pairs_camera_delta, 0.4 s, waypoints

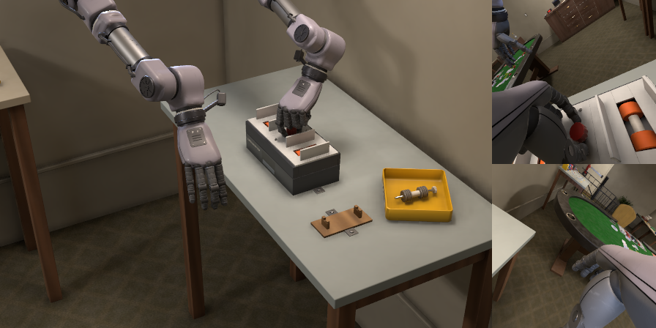R -76 47 1676, 2 83 55, 35 51 -79, 96, tips 15 -12 123, 26 105 124, 5 106 125, -16 106 122, -40 102 103. L 116 -85 1983, 3 83 56, 71 -42 57, 16, tips 15 -25 124, 22 -68 125, 5 -45 63, -12 -42 56, -28 -40 51. Base. Camera 1124, -2 -84 -55

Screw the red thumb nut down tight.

R: position x=+0 y=+0 z=+0 rotation rx=-0.1 ry=+0.0 rz=+0.0 | L: position x=+0 y=-2 z=+1 rotation rx=-2.1 ry=-44.7 rz=-29.4 grip=+1 thumb thumb_x=+0 thumb_y=+0 thumb_z=+0 index index_x=+0 index_y=-1 index_z=+0 middle middle_x=+0 middle_y=+1 middle_z=+8 ring ring_x=+0 ring_y=+2 ring_z=+8 little little_x=+0 little_y=+2 little_z=+7 | base forward=+0 left=+0 turn_left=+0.0
